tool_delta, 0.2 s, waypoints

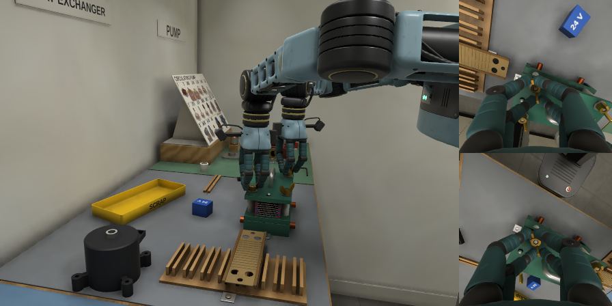R 169 259 863, 0 100 0, 28 0 -96, 0, tips 18 -12 132, 19 4 130, -19 14 132, -19 -3 130. L 62 259 741, 0 100 0, -13 0 99, 1, tips 19 4 129, 19 -13 132, -19 -5 130, -19 12 132. Base. Camera 374, 1 25 97, 100 -3 0

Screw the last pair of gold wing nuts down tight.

R500500497500500501511t500493499i500509500m500506499r500490500 L501500496500500501510t500508500i500494499m500492500r500506499 B500500500
